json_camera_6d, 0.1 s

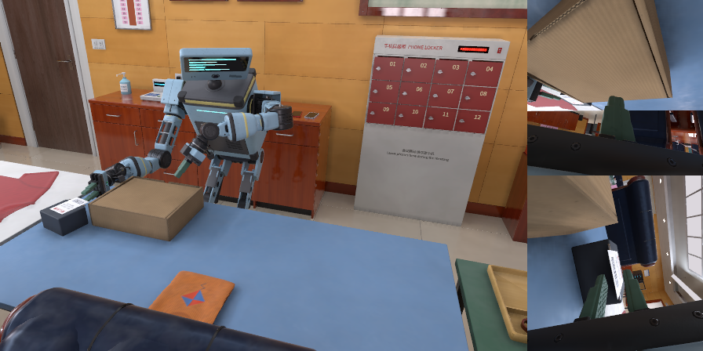R -710 82 1494, -23 46 -86, -1 -88 -47, 24. L -332 -4 1449, -58 81 -3, 53 35 -77, 0. Base. Camera 1536, 1 -91 -41
{"right": {"position": [-0.710, 0.082, 1.494], "rotation": [0.974, 0.103, -0.202, -0.005, -0.880, -0.475], "gripper": 0.024}, "left": {"position": [-0.332, -0.004, 1.449], "rotation": [0.618, 0.467, 0.633, 0.529, 0.349, -0.774], "gripper": 0.000}, "base": [0.000, 0.000, 0.000]}

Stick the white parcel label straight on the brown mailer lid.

{"right": {"position": [-0.714, 0.091, 1.480], "rotation": [0.976, 0.097, -0.193, -0.007, -0.878, -0.478], "gripper": 0.021}, "left": {"position": [-0.331, -0.005, 1.449], "rotation": [0.618, 0.467, 0.633, 0.529, 0.349, -0.774], "gripper": 0.000}, "base": [0.000, 0.000, 0.000]}
